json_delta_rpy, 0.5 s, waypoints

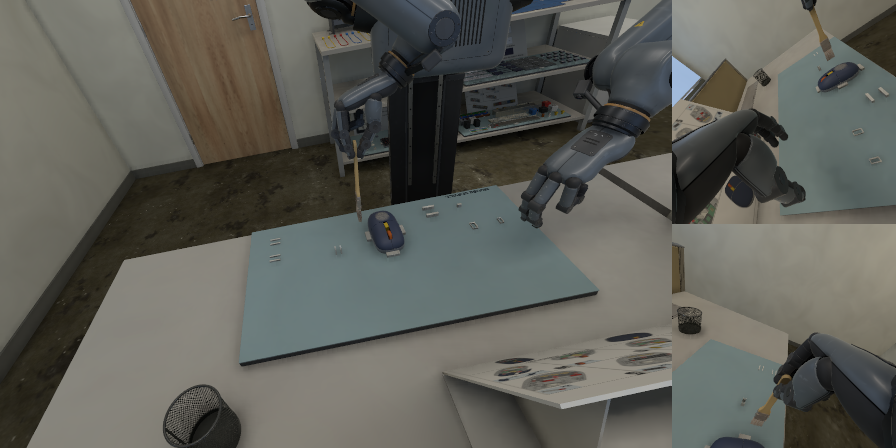R 366 -186 980, 24 -16 -96, 1 -99 17, 0, tips 17 37 123, 24 52 125, 6 54 124, -14 43 56. L 450 140 885, 0 0 -100, -49 87 0, 70, tips 17 -4 124, 28 -90 125, 6 -90 124, -13 -40 67. Base. Camera 914 -142 1259, -76 -14 -63, -7 99 -14

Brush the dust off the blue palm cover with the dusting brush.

{"right": {"position": {"x": -3.0, "y": 17.6, "z": -13.7}, "rotation": {"roll": 2.2, "pitch": -0.6, "yaw": 2.0}, "thumb": {"thumb_x": 3.4, "thumb_y": 24.6, "thumb_z": -10.8}, "index": {"index_x": -0.9, "index_y": -14.4, "index_z": -6.1}, "middle": {"middle_x": 0.0, "middle_y": -10.1, "middle_z": -5.7}, "ring": {"ring_x": 0.0, "ring_y": 0.5, "ring_z": 0.1}}, "left": {"thumb": {"thumb_x": -0.1, "thumb_y": -0.1, "thumb_z": 0.0}, "index": {"index_x": -0.4, "index_y": -0.2, "index_z": 0.0}, "middle": {"middle_x": 0.0, "middle_y": -0.8, "middle_z": 0.8}, "ring": {"ring_x": -0.1, "ring_y": 0.0, "ring_z": 0.1}}, "base": {"forward": 0.1, "left": 0.0, "turn_left": 0.0}}
